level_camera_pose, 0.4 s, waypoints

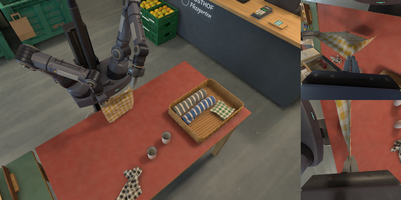R -291 954 672, 0 100 0, 60 0 -80, 2. L -118 935 798, -26 84 -48, 57 54 62, 2. Base. Camera 1216, -1 80 59, 100 1 0
R427738418500600500560500420002 L470734450474584452557554562002 B500500500

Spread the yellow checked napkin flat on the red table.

R424739422500600500560500420003 L468735454473584453556554563003
